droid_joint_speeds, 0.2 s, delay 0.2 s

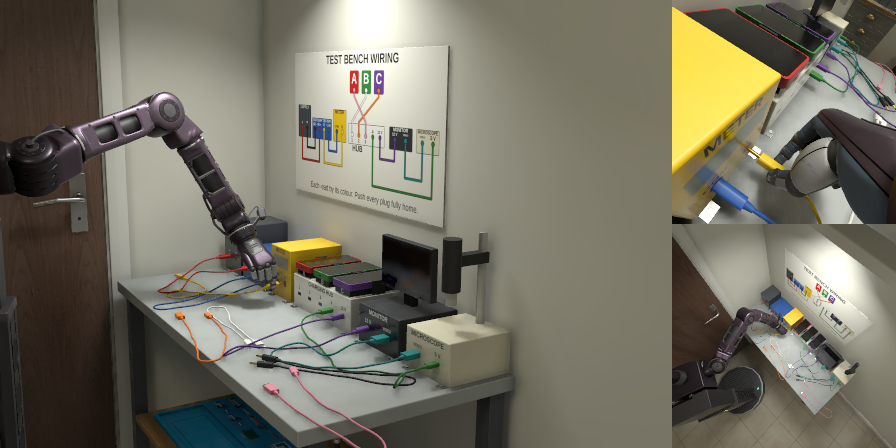R joints 125 49 136 87 -50 22 -28, 208 -647 46, 23 -23 -94, -92 -37 -14, 1, tips 13 29 104, 13 48 106, 5 38 53, -9 36 47, -18 35 43. Torso joints 641. Base. Camera -1514 -351 523, 95 -25 -19, -26 -97 0

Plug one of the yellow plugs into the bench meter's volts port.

[0.00, 0.01, 0.01, -0.02, 0.00, 0.02, -0.01, 1.00, 0.006, 0.009, -0.005, 0.001, -0.010, -0.006, 0.000, 0.000, 0.000, 0.000, 0.000, 0.000, 0.000, 0.000, 0.000, 0.000, 0.000, 0.000, 0.00]
